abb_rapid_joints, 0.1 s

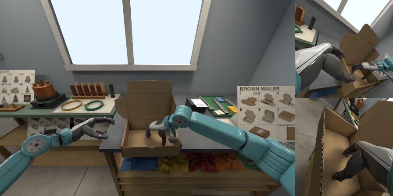R joints 82 30 -72 96 66 -61 8, 569 -45 817, 1 0 -100, 58 82 1, 74, tips 15 1 124, 21 91 125, 5 91 125. L joints 27 48 -10 113 96 -41 41, 536 174 928, 0 -97 -24, -100 0 0, 76, tips 15 -1 125, 21 -92 125, 4 -92 125. Torso joints 180. Base. Head 0 29. Camera 214 0 1259, 88 0 -48, 0 -100 0
T_ROB_R: MoveAbsJ [82.1,30.3,-72.1,96.4,66.3,-61.1,7.8], vmax, fine, tool0;
T_ROB_R: g_MoveTo 74.5;
T_ROB_R: Set_thumb [15.5,1.1,124.2];
T_ROB_R: Set_index [21.1,90.7,125.5];
T_ROB_R: Set_middle [4.5,90.6,124.8];
T_ROB_L: MoveAbsJ [27.2,47.9,-10.3,113.3,95.6,-40.8,41.3], vmax, fine, tool0;
T_ROB_L: g_MoveTo 75.9;
T_ROB_L: Set_thumb [15.2,-1.4,124.6];
T_ROB_L: Set_index [20.7,-92.3,124.9];
T_ROB_L: Set_middle [4.4,-92.2,125.3];
Set_torso [180.0];
Set_base [0.0,0.0,0.0];
Set_head [0.0,28.7];

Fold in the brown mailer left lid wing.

T_ROB_R: MoveAbsJ [81.9,29.4,-73.0,94.7,66.6,-62.0,7.3], vmax, fine, tool0;
T_ROB_R: g_MoveTo 77.8;
T_ROB_R: Set_thumb [14.5,2.0,125.0];
T_ROB_R: Set_index [21.1,94.7,126.1];
T_ROB_R: Set_middle [3.5,95.6,126.5];
T_ROB_L: MoveAbsJ [31.9,41.2,-8.3,101.0,105.8,-44.1,31.2], vmax, fine, tool0;
T_ROB_L: g_MoveTo 76.1;
T_ROB_L: Set_thumb [15.6,-1.1,124.5];
T_ROB_L: Set_index [20.7,-92.5,124.9];
Set_torso [179.2];
